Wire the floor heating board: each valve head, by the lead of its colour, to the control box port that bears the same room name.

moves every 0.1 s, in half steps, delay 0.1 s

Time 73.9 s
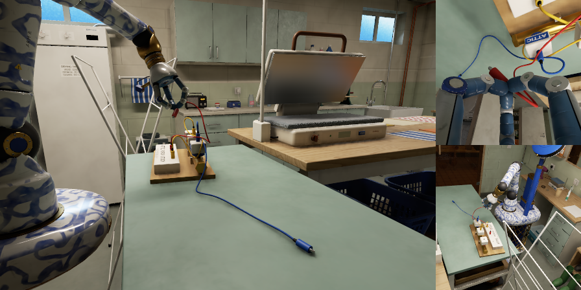C513 R468512456545588486565478573001t500491630i509501634m492501634e405441393

R488478608531516474500i486495490
R492484609533518475500
R498494611535516476500e493522561
R502506610535516478500
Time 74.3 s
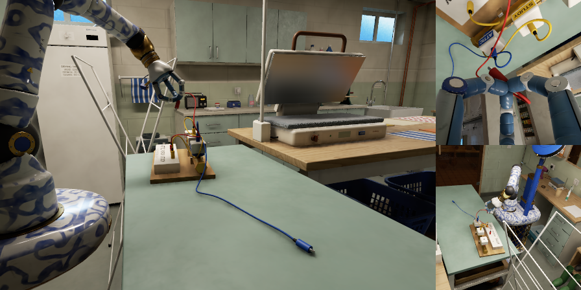C513 R466508480559581498569452554001t500491630i508501634m492501634e405445405

R507518607536514478500t500505497
R515530604536514478500
R517540598536512480500
R515548589533510481500m515495489
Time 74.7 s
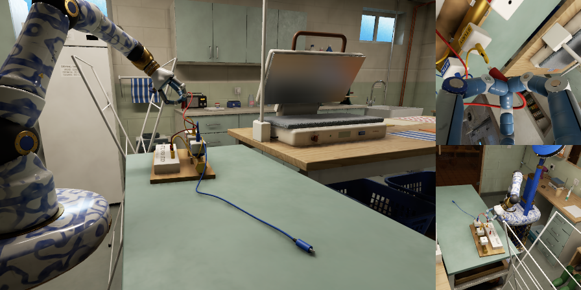C513 R468512503571570510565430531001t500491630i508501634m492501634e404454421

R515550566526506485500
R509550543518504489500
R506540521513500494500
R504526506
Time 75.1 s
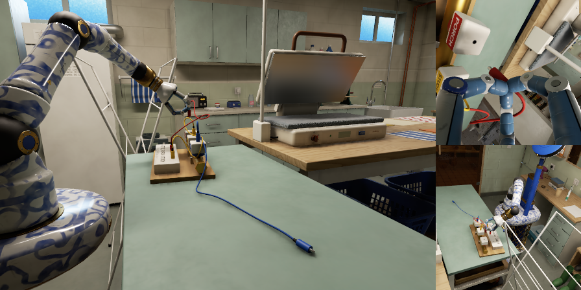C513 R470523516577561516560421514001t500491630i508501634m492501634e402461430

R502512501503500499500
R500504500t500502499i489497493m512496493
hold
R501500498500498500500t500503499
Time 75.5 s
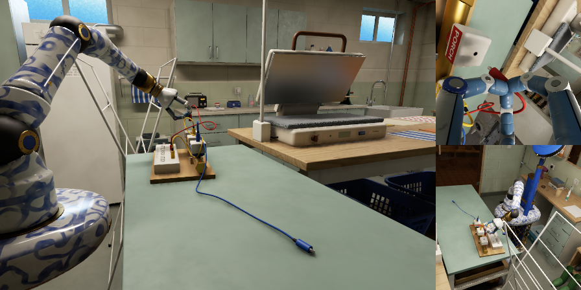C513 R470525517578560518559420513001t500491630i509501634m492501634e402461430

Rm512496492
Ri488497492
hold
R498508499
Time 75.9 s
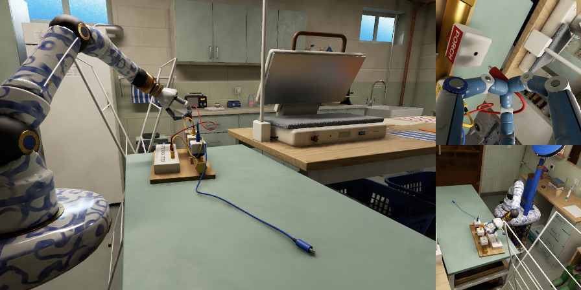C513 R470525517578560518559420513001t500491631i509501634m492501634e402461430

R495516503
R492522504
R493524502
R497520501
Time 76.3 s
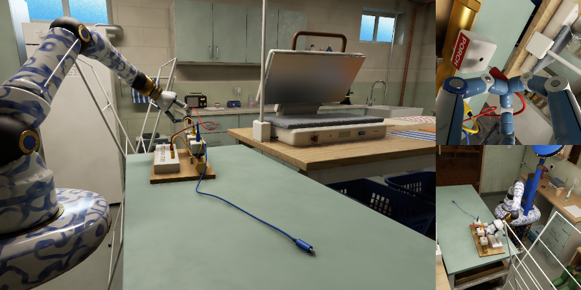C513 R469530517578560518559420513001t500491631i509501634m492501634e401463431

R500512500
hold
hold
hold
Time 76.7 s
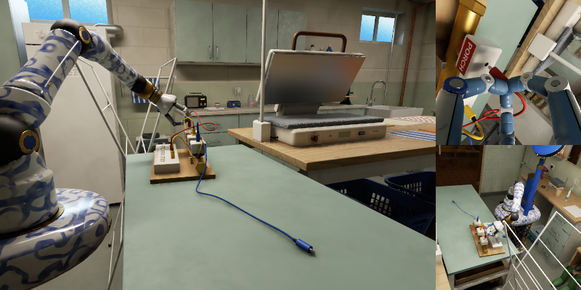C513 R469531517578560518559420513001t500491631i509501634m492501634e401463432

hold
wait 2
R500502500
R498506499
R500508500
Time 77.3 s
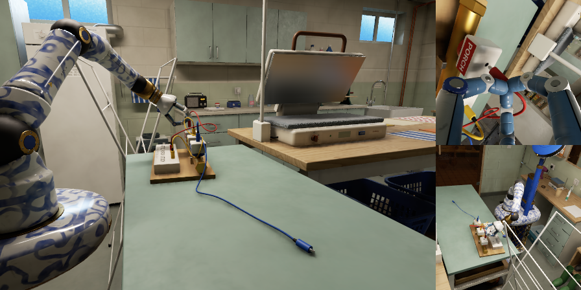C513 R469532517578560518559420513001t500491631i509501634m492501634e401463432

R503506499
R505506497
R505504497
R503506499
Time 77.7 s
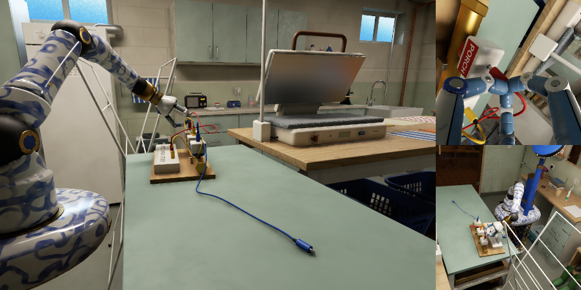C513 R470533517578560518559420513001t500491631i509501634m492501634e401464432

R500508500
R498510499
R498512499t500504498m513496491
R500516500t500504497i487495490m514495490
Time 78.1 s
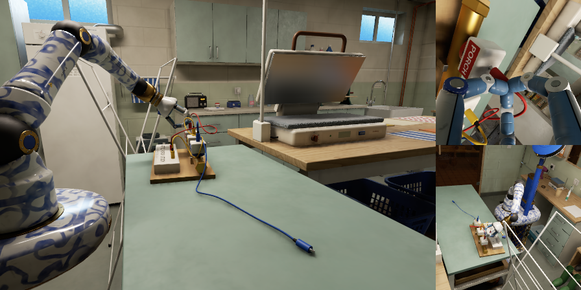C513 R470534517578560518559420513001t500492631i508503634m492503635e401464433

R499520502t500505497i485494489m515493489
R499524502m515492488
R501528503i485492489
R503502503
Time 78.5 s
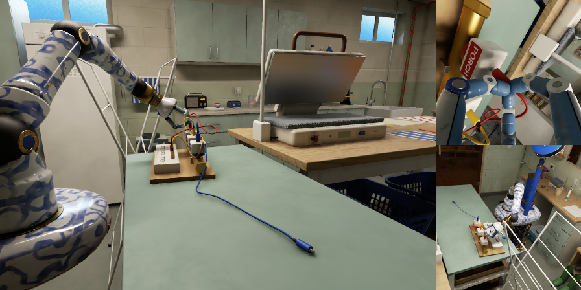C513 R469535516578559519558420512001t500494630i508506634m492505635e401464433

R503500503m516490488
Ri485492489
Rt500504497
hold
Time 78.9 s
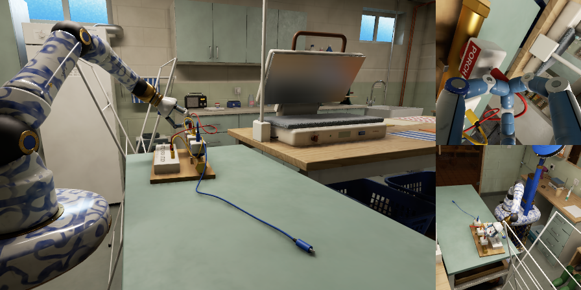C513 R470534517578560518559420513000t500493630i508503634m492503634e401464433

hold
R500506500
R500510500
R500514500
R500518500
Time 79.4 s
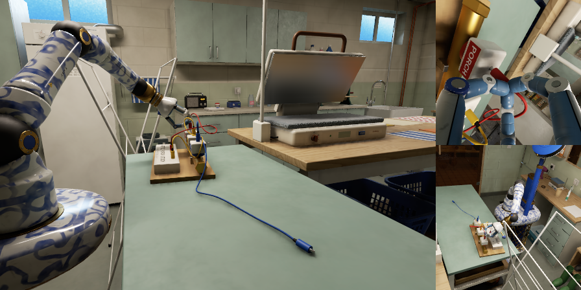C513 R470534517578560518559420513000t500493630i508503634m492503634e401464433

R500520500
R499518502
R501522503
R501524503
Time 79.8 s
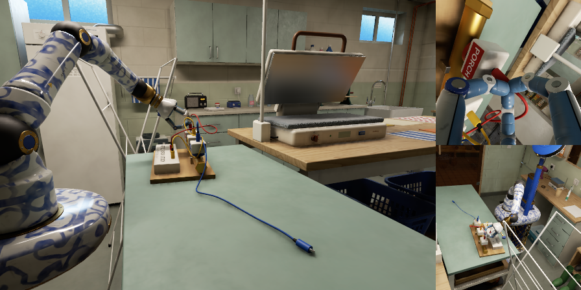C513 R470536516578560518558420512000t500493630i508504634m492504634e401465434

R501524503
R499524502
R499528502
R501532503
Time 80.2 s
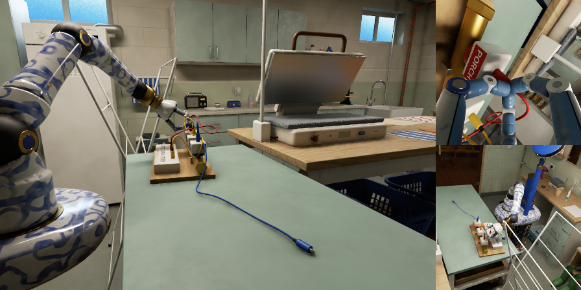C513 R469537516578559519558420512001t500494630i508506635m492506635e401465434

R503536503
R503502503
hold
R503504503500500500500
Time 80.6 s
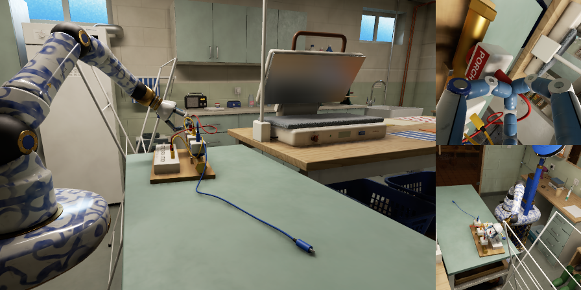C513 R470537517578560518559420513001t500494629i508505635m492505635e401465434

hold
hold
hold
R499500502497500501500
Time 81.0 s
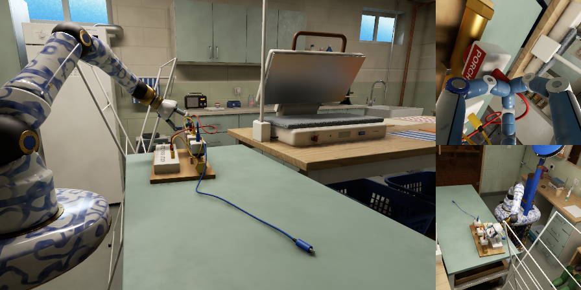C513 R470537517578560518558420512001t500494630i508504635m492504635e401465434

R499492502
hold
hold
hold
R496496499t500504498i486495489m514494489
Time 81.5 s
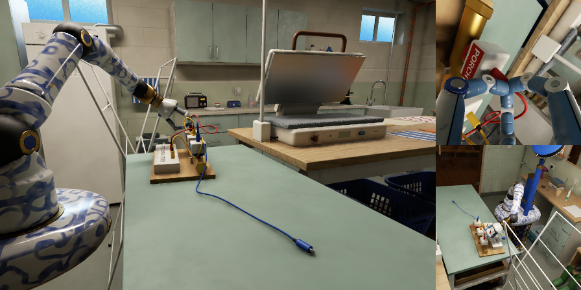C513 R470536517578560518559420513000t500492630i508502635m492502635e401465434

R496494499t500500499i493499493m507498493
R496494499t500496502i501503497m499503497
R496494499t500495502i503505498m496505498
Ri504505498m496505498
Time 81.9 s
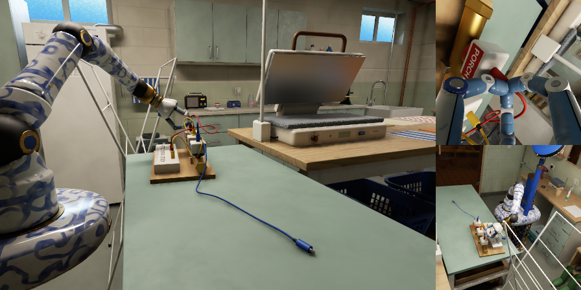C513 R469535517578560518559420513004t500489632i508504632m492504633e401464433

R500500500i504503500m496503500
Ri502501500
hold
R498498499t500497500i502501500m498501500
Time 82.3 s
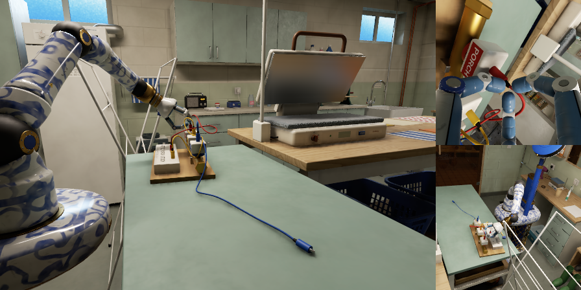C513 R469535517578560518559420513011t500487633i512507632m488507633e401464433

R489492496t500494500i505503500m495502500
R475480492
R458458480496498501500
R450438467489496501500m499501500
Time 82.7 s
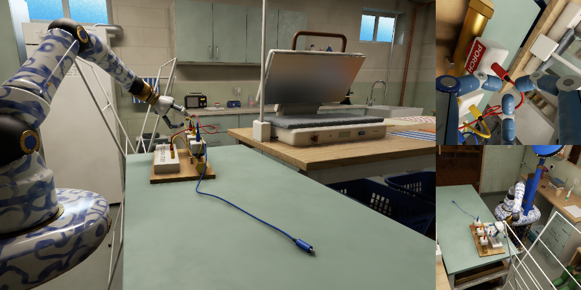C513 R463529514577561518559421516022t500481633i517510632m483509633e399461430

R470430444480492504500
R504430423471488505500
R534446406464484507500
R548464398462482509500
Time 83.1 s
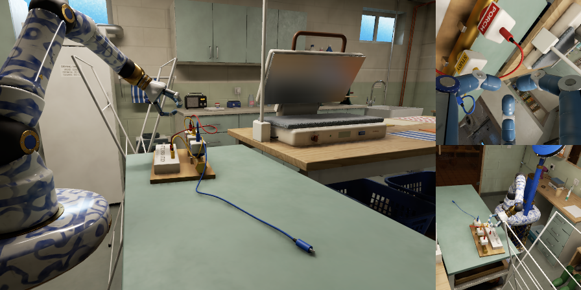C513 R463517500574566513559427535023t500481633i517510632m484510633e400450415

R555480396462482509500
R557490394462482509500
R555496394462482509500
R555498394463480511500
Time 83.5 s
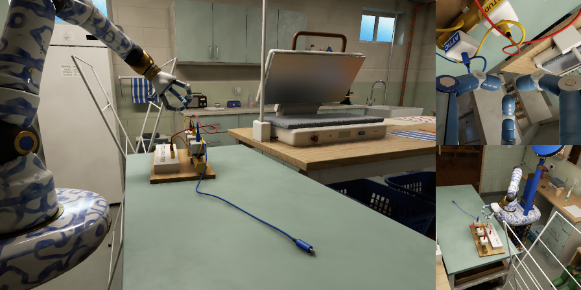C513 R475514477569572505555444562023t500481633i517510632m484510633e403443401

R555500394463480511500
R555500394463480511500
R555500394464478514500
R555500394466478514500
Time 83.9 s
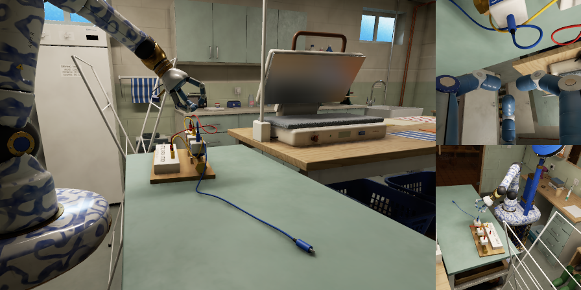C513 R486514454562578496546467582023t500481633i517510632m484510633e405440391

R555500396466478514500
R555500396466478514500
R555500396466476514500
R555502396467476517500
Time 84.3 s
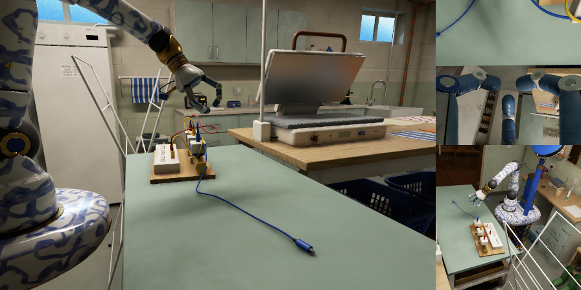C513 R498514431555582487532493594023t500481633i517510632m484510633e407439385

R554510398469476517500
R554520398469476517500
R551532401469474517500
R550544405469474519500
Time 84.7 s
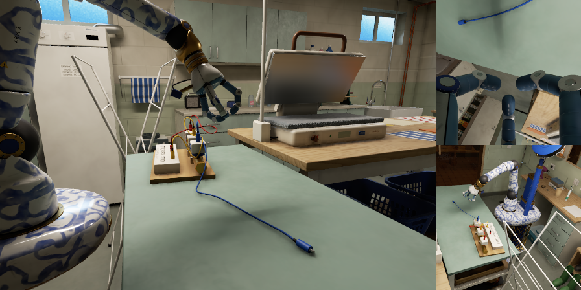C513 R510519409548585478513518598023t500481633i517510632m484510633e412440385

R548554408470474520500
R545562414472474521500
R544568415472474521500
R545570418472474521500
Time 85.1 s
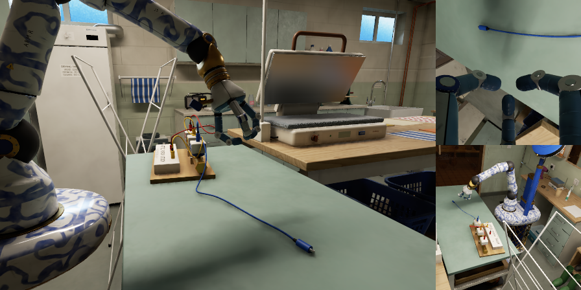C513 R521534387538586467487540591023t500481633i517510632m484510633e424444388

R545570418474474521500
R543570419476474522500
R540570427478476522500
R538570434479478519500
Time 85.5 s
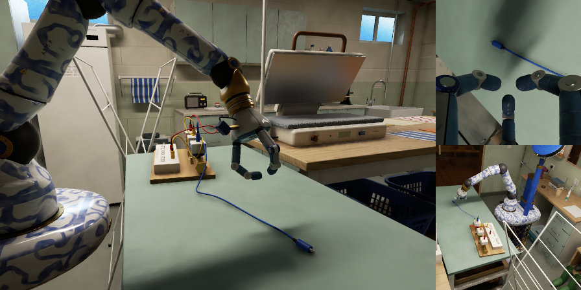C513 R529547372531586460466549580023t500481633i517510632m484510633e439452389

R532564447485482514500
R523552461491488510500
R516536476494494504500
R508522488
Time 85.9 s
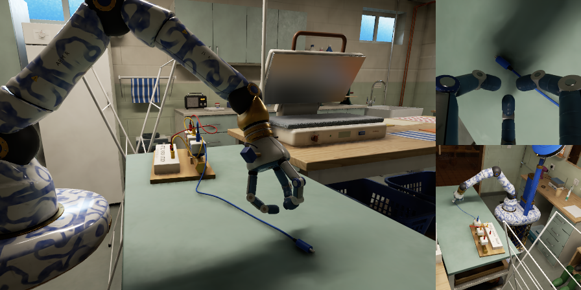C513 R534559362528585456455552572023t500481633i517510632m484510633e449459388

R503510497
hold
R500500500
R500500500
hold
R502508494500498500500
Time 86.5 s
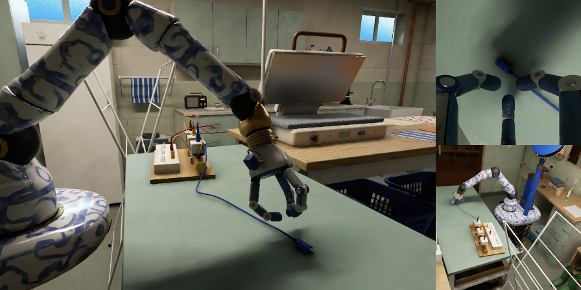C513 R535560362528585456455553572023t500481633i517510632m484510633e450460388

R506516489
R507526483498498499500
R511530480498498499500
R510530482
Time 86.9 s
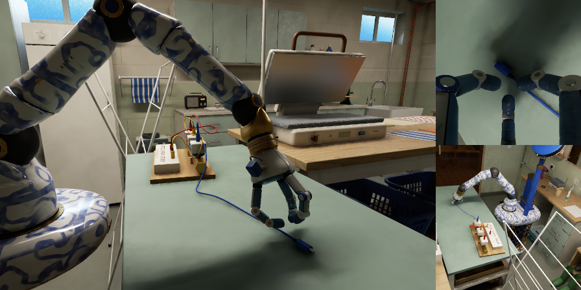C513 R536565359529585455454553571023t500481633i517510632m484510633e453463388

R509524486500498500500
R505516491
R504508495
R503504497
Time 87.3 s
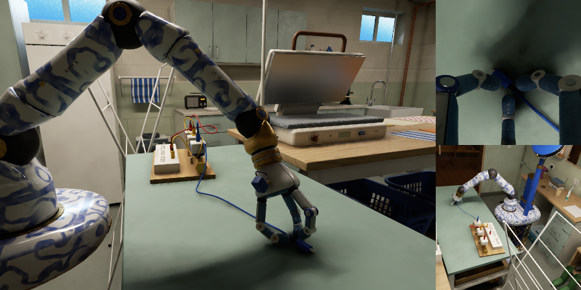C513 R538569356529585456453553571023t500481633i517510632m484510633e455465387

hold
hold
hold
R503504499t500505500i496498500m504498500
R505510497501500498500
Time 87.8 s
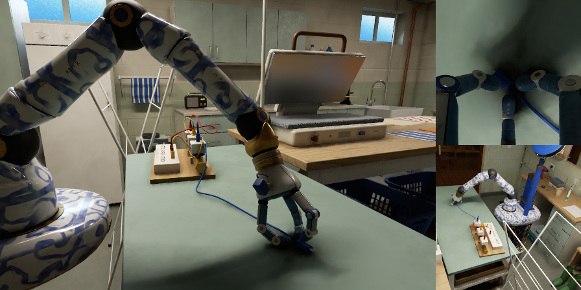C513 R538570356529585456453553571021t500482633i516510632m484509633e456466387

Rt500505500i496498500m504497500
R500506500t500499500i496498500m504497500
Ri496498500m504497500
Ri496497500m504498500
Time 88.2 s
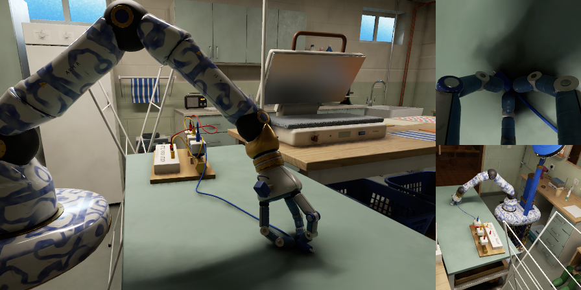C513 R539570356530584456454554571012t500484632i512507632m489506633e456466387

Rt500499501i496498500m505498500
Rt500501500i498500499m502499498
Rt500503499i495499497m505498496
Ri495499496
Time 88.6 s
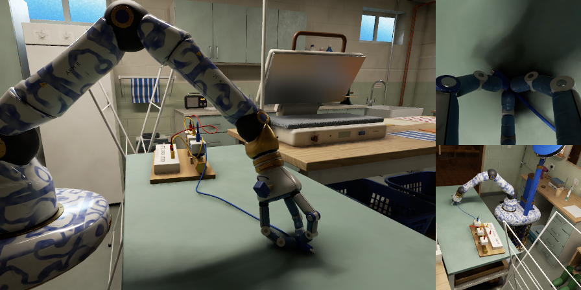C513 R539571356530585456454553571011t500483631i511506633m490505633e456466387

hold
hold
hold
hold
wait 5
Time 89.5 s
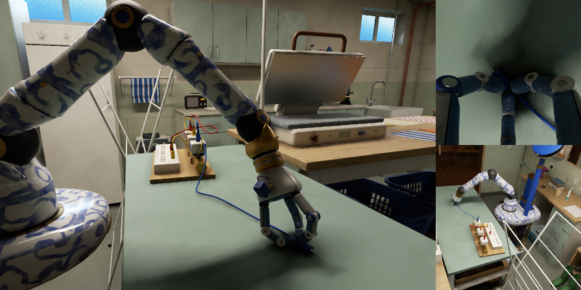C513 R539571356530584456454554571009t500484631i510505631m491505632e456466387

hold
hold
hold
hold
hold
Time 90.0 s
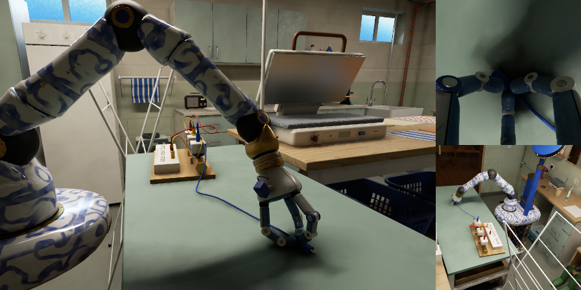C513 R539571356530584456454554571008t500485631i510505631m491505632e456466387

hold
hold
hold
Ri497499498m503498498
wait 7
R500502500
R500500500
hold
R500498500
hold
R500496500i497498498
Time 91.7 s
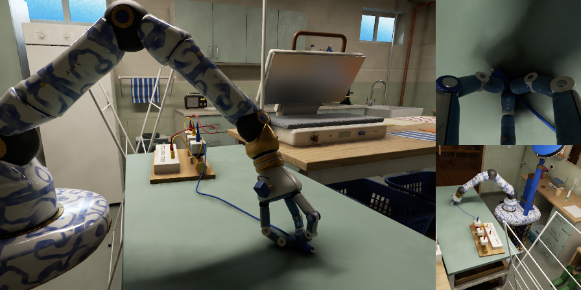C513 R539570356530585456454553571008t500485631i510505631m491504632e456466387

R498488499500502500500t500502500i496498498m504497497
R496476501503502499500t500503499i494497497m506497496
R488454511505504497500t500504498i493497496m507497495
R476436524508506494500t500504498i493497496m508497495
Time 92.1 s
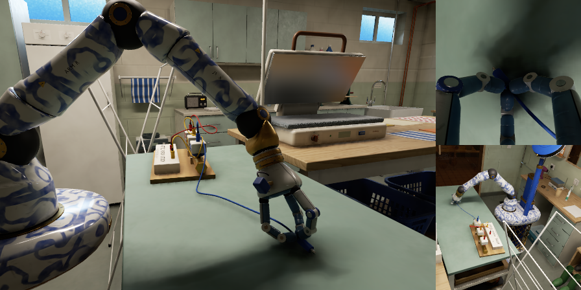C513 R538567356530585456455553572006t500486631i510504631m491503632e453462386

R460424540512512489500t500504498i492497495m509497494
R447420552518516485500t500504498i491496494m510496493
R439422560523518482500t500504499i490496494m511496493
R435426563526520483500t500503499i489496493m512496492
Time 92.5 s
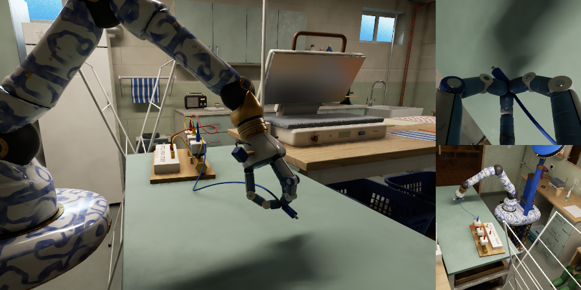C513 R527548368536586464469547582002t500490629i509503631m492502632e436450385

R433428565526522485500
R432430566526522485500t500503499
R432432568528520486500i488496493
R432438573528520486500
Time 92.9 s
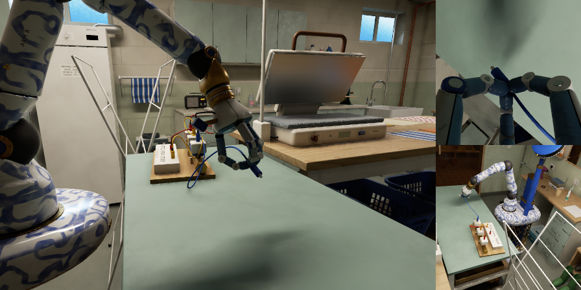C513 R513533382542587475488533594002t500491629i509502632m492502632e416441381

R431446578527522488500t500504498i488496492m513496491
R431454585529522488500
R430464587529520488500t500504498
R431472589529520488500
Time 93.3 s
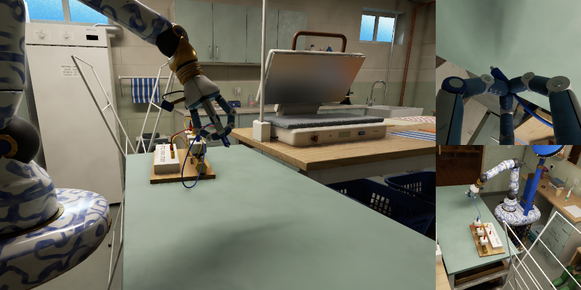C513 R500523397547587484503516599002t500491629i509502632m492502633e400438374

R430478593531520489500
R429480595530520491500
R429480595530520491500
R432480594530520491500
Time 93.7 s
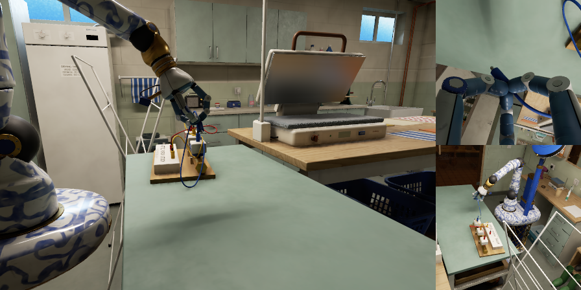C513 R485518417553585495519494598002t500491630i509502632m492502633e392437370

R433482596532518491500
R436486599533518494500
R442490603533518494500
R447494607532516493500
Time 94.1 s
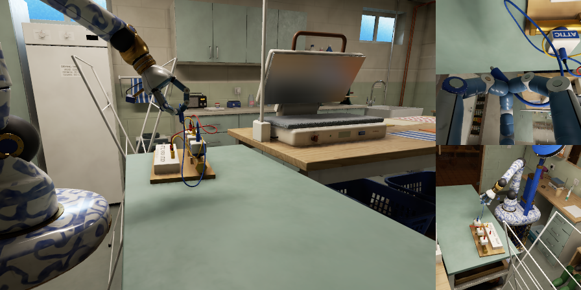C513 R471515438558581506532471590002t500491629i509502632m492502633e391438371

R452500609533516496500
R458504610535516496500
R462508612535516496500
R465512615533516496500
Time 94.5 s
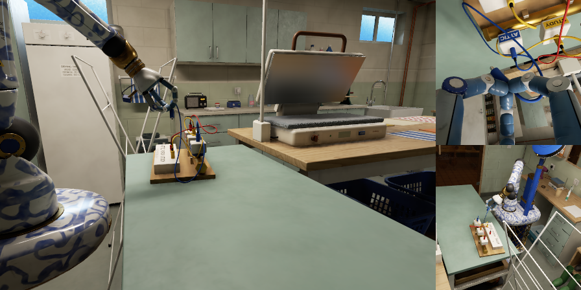C513 R461515462562576516542450576002t500491629i509502632m492502633e398438381

R468516614533514496500
R470520614535514496500e528518576
R473528611537514497500
R478542606537512497500
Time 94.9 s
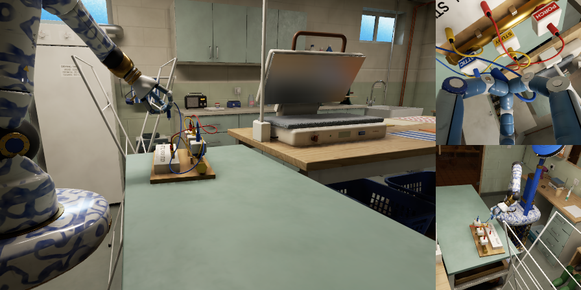C513 R454519486567570526549433556001t500491629i509502633m492502633e405442398

R490560591534512498500
R495572574532510500500
R498572552523506499500
R500564532517502499500
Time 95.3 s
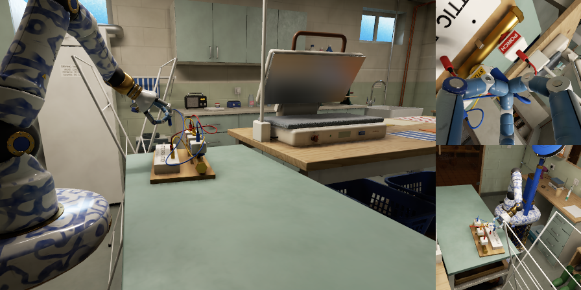C513 R451532504570563534553423535001t500491629i509502632m492502633e408450415

R502546513511500499500
R501528503504500499500
R500514500
hold
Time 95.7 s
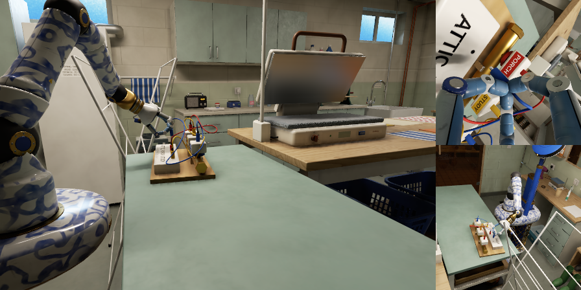C513 R451540507571561537553420529001t500491629i509502632m492502633e408453419

hold
hold
R496508499
R492516499499498502500
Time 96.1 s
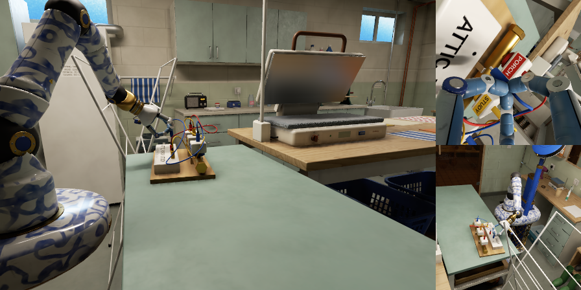C513 R451541507571561537553420529001t500491629i509502633m492502633e408453419

R489522501497498503500
R490524499495498503500
R494520500497498503500
R498512499
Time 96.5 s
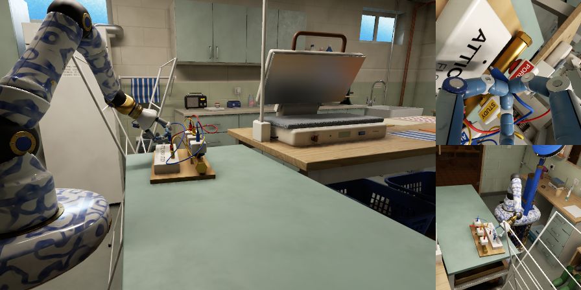C513 R449546507569563537554422532001t500491629i509502633m492502633e409455421

R500506500
hold
hold
hold
R499502497
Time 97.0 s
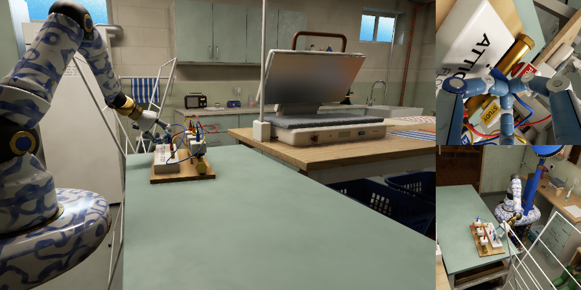C513 R449547507568563537554422532001t500491629i509502633m492502633e409455421

R499506497
R501506498
R503506499
R504504499
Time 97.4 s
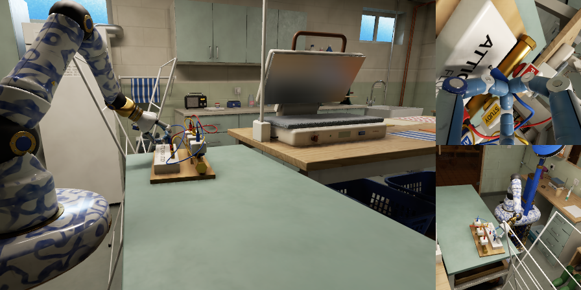C513 R449548507568563536555422532001t500491629i509502633m492502633e409455422

R504504499
R504506499
R503508499
R500510500
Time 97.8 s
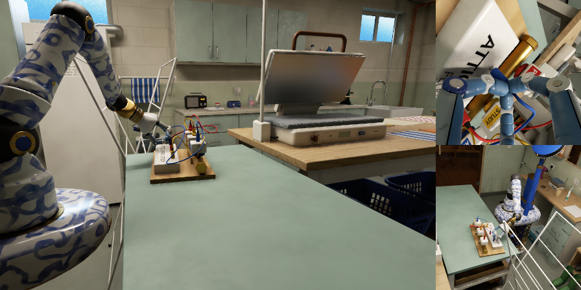C513 R450549507569563537554422532001t500492629i509503633m492502633e409456422

R498512499
R498514499
R500516500i488495491
R500520500m513494491
